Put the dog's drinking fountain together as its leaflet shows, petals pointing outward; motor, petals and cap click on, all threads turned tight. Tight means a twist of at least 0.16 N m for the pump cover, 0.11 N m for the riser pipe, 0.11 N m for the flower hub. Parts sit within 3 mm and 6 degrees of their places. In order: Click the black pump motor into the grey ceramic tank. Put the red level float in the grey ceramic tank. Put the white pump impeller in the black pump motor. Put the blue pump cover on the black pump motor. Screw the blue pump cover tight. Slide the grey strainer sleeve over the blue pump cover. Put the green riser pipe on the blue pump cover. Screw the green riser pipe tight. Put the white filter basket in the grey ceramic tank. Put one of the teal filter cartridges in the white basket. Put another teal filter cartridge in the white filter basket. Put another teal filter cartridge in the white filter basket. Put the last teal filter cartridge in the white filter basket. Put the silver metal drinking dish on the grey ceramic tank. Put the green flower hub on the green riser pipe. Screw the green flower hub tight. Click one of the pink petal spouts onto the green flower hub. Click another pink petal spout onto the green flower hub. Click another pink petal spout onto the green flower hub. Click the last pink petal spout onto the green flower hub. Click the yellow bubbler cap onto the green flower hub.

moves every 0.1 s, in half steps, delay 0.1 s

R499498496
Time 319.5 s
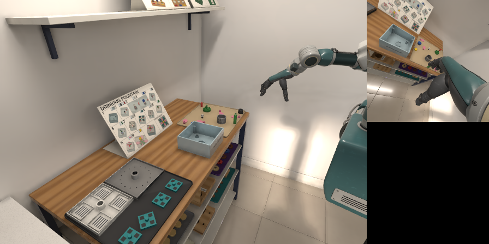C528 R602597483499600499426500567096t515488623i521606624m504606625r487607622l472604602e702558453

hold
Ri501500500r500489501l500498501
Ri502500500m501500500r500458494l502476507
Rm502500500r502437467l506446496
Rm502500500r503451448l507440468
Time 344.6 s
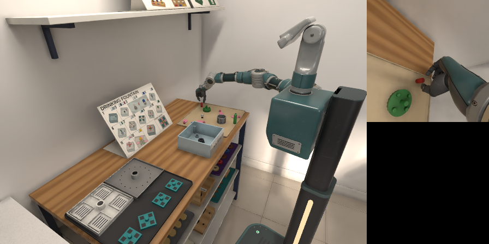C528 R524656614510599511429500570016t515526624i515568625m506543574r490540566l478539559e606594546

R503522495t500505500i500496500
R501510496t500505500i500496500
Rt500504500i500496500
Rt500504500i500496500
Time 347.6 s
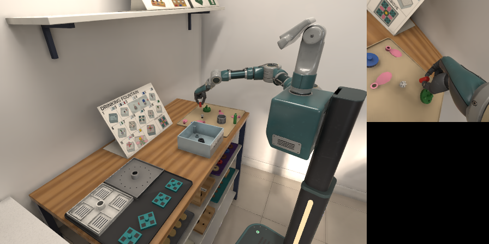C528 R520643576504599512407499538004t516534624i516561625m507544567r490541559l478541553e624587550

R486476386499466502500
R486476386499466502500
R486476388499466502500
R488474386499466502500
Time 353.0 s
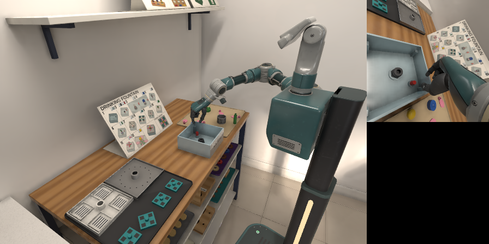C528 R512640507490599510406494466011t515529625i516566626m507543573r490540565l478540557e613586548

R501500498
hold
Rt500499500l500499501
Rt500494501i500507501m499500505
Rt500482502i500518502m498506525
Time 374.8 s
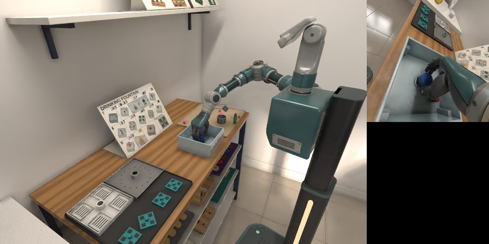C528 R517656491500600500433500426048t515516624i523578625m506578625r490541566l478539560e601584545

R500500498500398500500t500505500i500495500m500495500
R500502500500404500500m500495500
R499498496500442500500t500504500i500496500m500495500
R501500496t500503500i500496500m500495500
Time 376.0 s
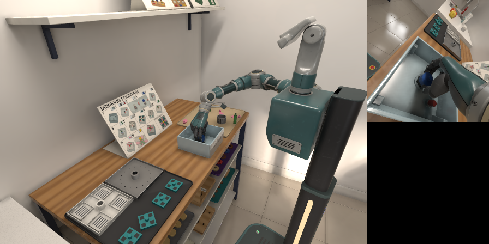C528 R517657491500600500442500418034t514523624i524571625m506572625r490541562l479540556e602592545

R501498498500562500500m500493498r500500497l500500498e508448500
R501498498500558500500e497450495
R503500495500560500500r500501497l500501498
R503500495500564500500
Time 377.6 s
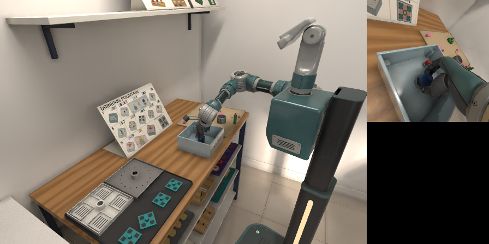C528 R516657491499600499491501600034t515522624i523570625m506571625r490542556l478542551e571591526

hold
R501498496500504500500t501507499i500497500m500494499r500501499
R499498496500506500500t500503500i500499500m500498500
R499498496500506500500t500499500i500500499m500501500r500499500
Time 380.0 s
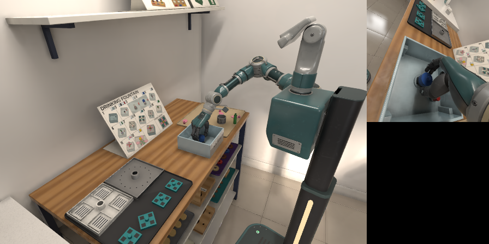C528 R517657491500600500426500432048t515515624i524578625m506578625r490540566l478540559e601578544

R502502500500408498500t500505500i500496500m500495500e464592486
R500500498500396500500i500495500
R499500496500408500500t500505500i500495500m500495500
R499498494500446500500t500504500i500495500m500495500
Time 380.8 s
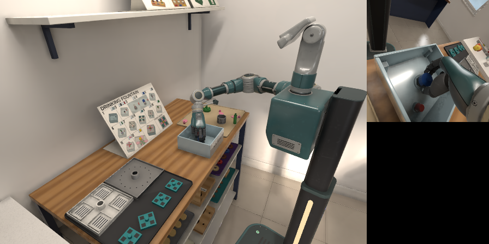C528 R517657491500600499504499400036t515520625i524571626m506571626r490540566l478540559e589598539

R501502498500590500500l501500497
R503500497500594500500t501511498i499494499m500494499r500500497e558462528
R501500496500588502500t502510498m500493499r500500497l500500498
R499498496500576502500l500500498e525436509
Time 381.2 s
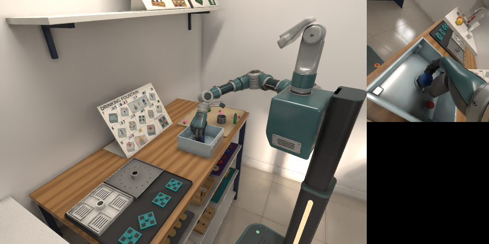C528 R517657491500600500460500408034t514522624i523571625m506572625r491540563l479540557e599593544

R501498496499564502500r500500497l500500498
R501500496500558500500e499438494
R501498496500554500500r499501497l500501498e491442490
R501498496500556500500
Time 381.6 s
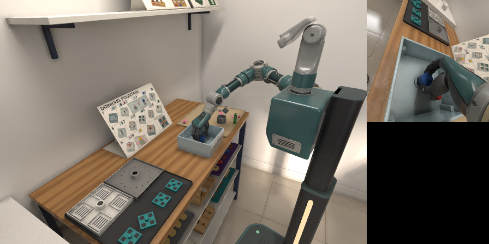C528 R517657491500600500417500445033t514522624i523570625m506571626r491540559l479540554e602580545

R503500495500558500500
R503500495500562500500t503510498r500501499l500501498
R501500496502568500500
R501500494502586500500e460532487
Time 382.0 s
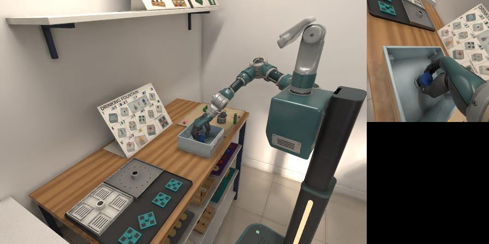C528 R517657491500600499401500484033t514523624i523570626m506571626r490541557l478541552e602579544

R501500494502602500500r500502499
R499500494502608500500e419526461
R499500494502610500500
R499500494502612500500e414526446
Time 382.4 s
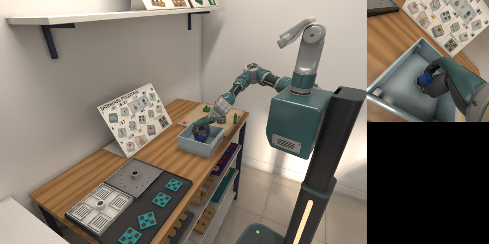C528 R517657491500600499409500542033t515523624i523571626m506571626r490542556l478542551e591585540

R499500496502612500500
R499500494501610498500e427526441
R499500494501600498500e435498443
R499498494501562498500
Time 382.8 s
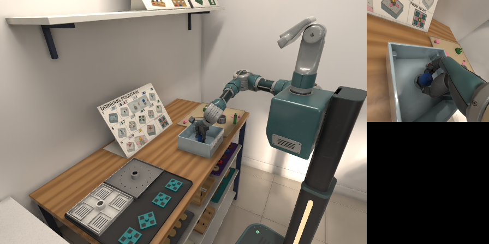C528 R517657491499600499476501597033t514522624i523570626m506571626r490543556l478542551e574591529

Re484492485
R501500496500504500500
hold
hold
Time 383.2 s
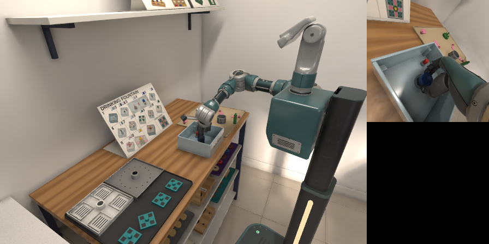C528 R517657491499600500504500600033t515522624i523570626m506571626r490543556l478542551e570589524

R499498494500504498500t502507499i500496499m500495498
R499498494500506500500t501502500i500499500m500498500
R499498496500504500500t500499500i500501500m500501500
R501498496500494500500t500498500m500501500
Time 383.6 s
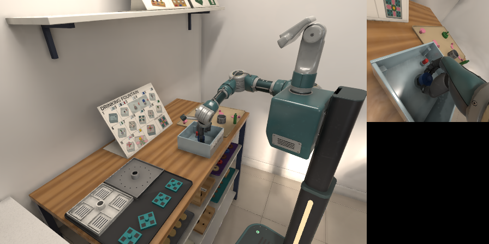C528 R517657491500600500506500600034t515522624i524571626m506572626r490543556l478542551e569590524

R501500496500456500500t500498500i500502500m500501500
R501500496500414500500t500497500i500502500m500502500e539466536
R501498498500394500500t500494500i500506499m500506499r500499502l500499501
R501498498500390500500t500495500m500506499r500498504l500499504e570464554
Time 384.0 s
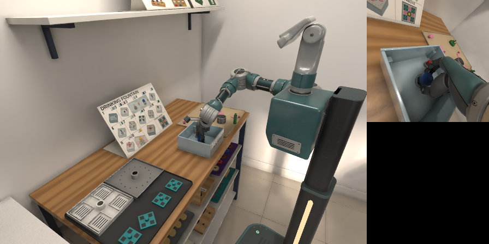C528 R516657490500600499476500597039t515520624i524574626m506575626r490543556l478542551e573586528

R502498500500390500500i500503500m500503499r500499503l500499503
R501498498500388500500r500499506l501499505e586476552
R501498498500388500500m500499500
R502500500500392500500r500499505l500500503e571472531
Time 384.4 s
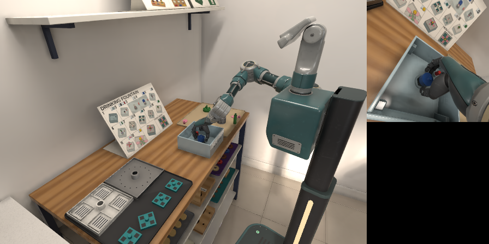C528 R517657490501600500413501549049t515515624i524579625m506579625r490541561l478540555e589580539

R502500500498408500500r500500502l500500502
R500498498499426502500r500500502e525458502
R500498498498436500500e498436484
R498498499498444500500l500500501
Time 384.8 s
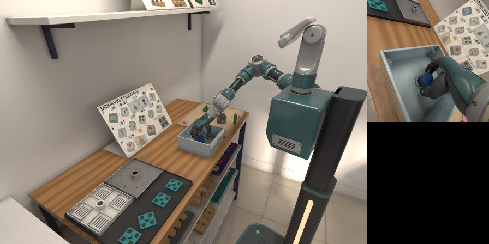C528 R518657490500600500402500483049t515515624i524578626m506579625r490540565l478540558e599573542

R494496501499454502500e488462482
R496498501500460502500l501499501e506520509
R500498500500462500500
R504502499500460498500e524588531
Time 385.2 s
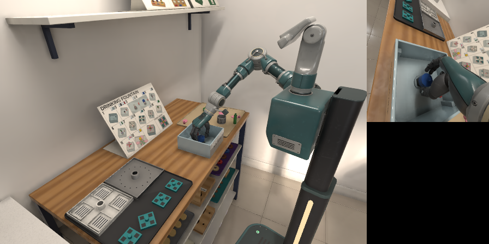C528 R517657490500600500414500449049t515515624i524578626m506579625r490540566l478539559e597566540

R501502498500458500500e518594525
R501502496500444500500e510610516
R501500498502422500500e490616500
R502502500500406500500t500505500i500495500m500495500
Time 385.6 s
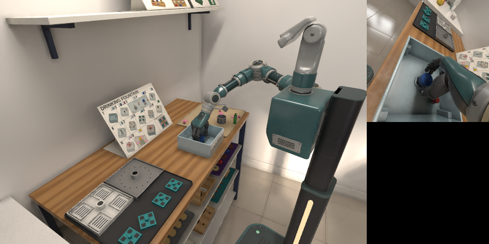C528 R517657490500600500435500424049t515515624i524578626m506579625r490540566l479539560e601585545

R500500498500396500500m500490500
R499500496500412500500t500505500i500495500m500495500
R499498494500452500500t500504500i500494500m500501500
Rt500504500
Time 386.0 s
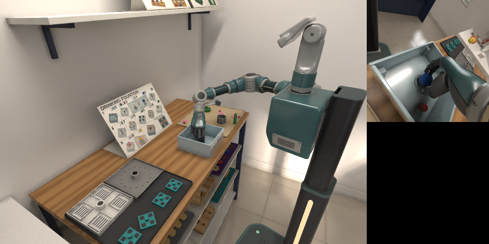C528 R517657491500600499498499400038t515520624i524573626m506572625r490540566l479539560e591598540

R502500500502498500500t500503500i500499500m500497500
R500502498502520500500t501508499i499498499m500493499r500500498l500501498e508488506
R499502496502562500500t501511498i499495498m500492498r500500497l500500497
R501500498502592500500l501500497
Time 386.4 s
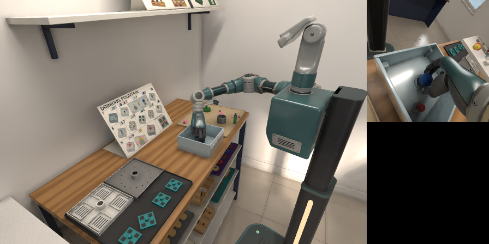C528 R517657491500600499499499400035t515521624i524571625m506571625r490540566l479539559e590598540

R501500498500594500500t501513498i499493499m500493499r500500497l501500497e555462526
R500500498500588502500t502515497i499492499m499491498r500500497
R499500496500576502500t503516496i499491498m499490497r500500497l500500498e525432509
R501500496500562502500r500500497l500500498
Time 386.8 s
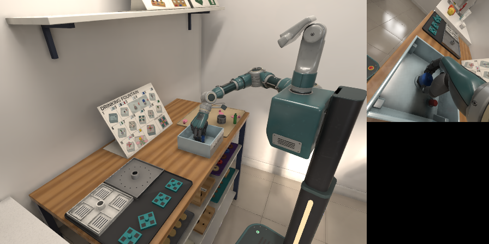C528 R517657491501600500439500421033t514523624i524570625m506571626r491540562l479539555e601590545

R500500498500554500500t502514496i499492498m500491497l500500498
R501498498500554500500t502512498i499494499m500493498r499501497l500501498e494448491
R503500495500556500500i499493499
R503500495500560500500l500501499
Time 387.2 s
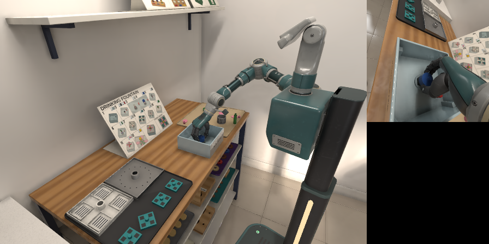C528 R517658490500600500411500454033t515522624i524570625m506570625r490540558l479540553e602577544

R501500496500564500500t502514497m500491497r500501499l500501499
R501502496500570500500t503516496i499491498
R501502496500586500500t503515496r500501499l500501499e462536488
R501502496500602500500r500501499
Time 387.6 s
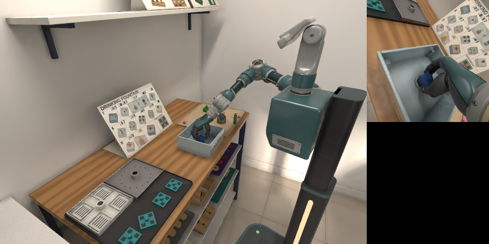C528 R517658490500600500400500498033t514523624i524570626m506571625r490542557l478541551e600581544

R499502496502610500500t502514497e419532461
R499502496501612498500e411530451
R501502496501612498500t502516496r500501500e414528446
R501502496500612498500
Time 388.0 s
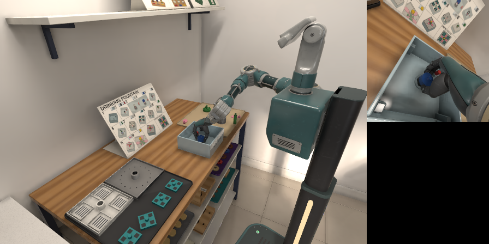C528 R517658491499600499420499560033t515523624i524569625m506571625r490542556l478542551e586588537

R501502496501612498500e429526443
R503502495501600498500t508516497i499493498m499489497e438496445
R505502495501560498500
R505500495t511515497
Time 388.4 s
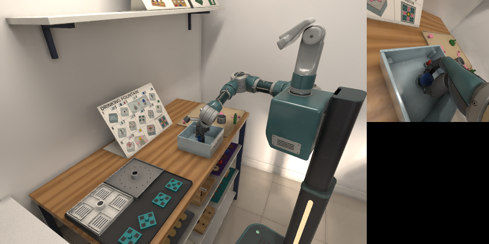C528 R516658491498600500487500599032t509523623i524568625m507572625r490543556l478542551e571591526

hold
Rt512514497
R505500495499504496500t508509499i498496499m500492498e495494497
R505500497499508496500t502502500i500499500m500498500e495490495
